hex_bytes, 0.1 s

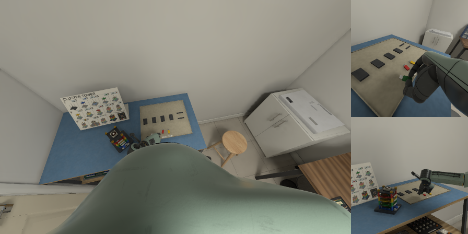R -178 881 360, -18 89 42, 91 -2 42, 3, tips 23 40 129, 24 71 132, 8 54 76, -13 52 67. Base. Camera 941, 0 85 53, 100 0 0

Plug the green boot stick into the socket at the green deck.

8136C580783D80B7A0FFF800800800800800800800800800800800800800800800
